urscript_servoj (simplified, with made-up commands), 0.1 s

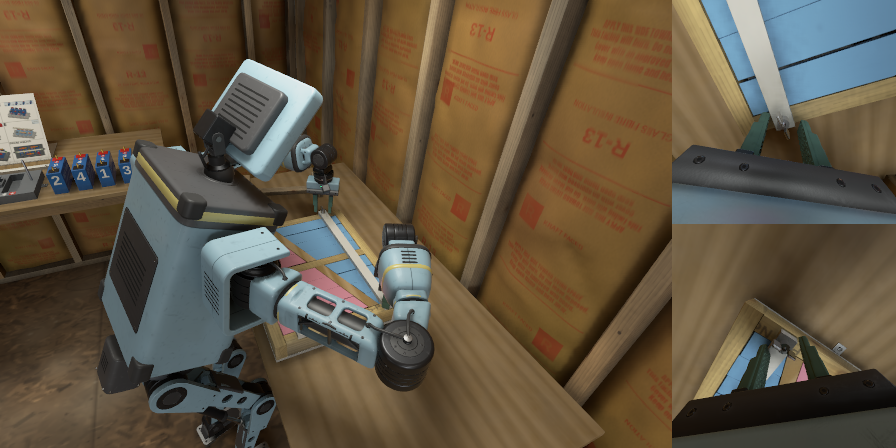R joints 109 73 -78 125 90 -95 -72, 401 -340 81, 0 0 -100, -83 -55 0, 41. L joints 110 28 -78 96 85 -99 113, 515 110 81, 0 0 -100, -72 70 0, 41. Torso joints 403. Base. Camera -171 -788 843, 52 62 -59, 78 -62 4
right: servoj([1.8950, 1.2766, -1.3575, 2.1862, 1.5767, -1.6582, -1.2505])
right: rq_move(159)
left: servoj([1.9216, 0.4815, -1.3672, 1.6794, 1.4810, -1.7253, 1.9782])
left: rq_move(161)
set_torso([0.403])
set_base([0.000, 0.000, 0.0000])

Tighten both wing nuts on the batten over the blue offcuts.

right: servoj([1.9123, 1.2787, -1.3796, 2.1855, 1.5801, -1.6471, -1.1784])
right: rq_move(228)
left: servoj([1.9208, 0.4835, -1.3689, 1.6820, 1.4803, -1.7229, 1.9136])
left: rq_move(228)
set_base([0.000, 0.000, -0.0001])
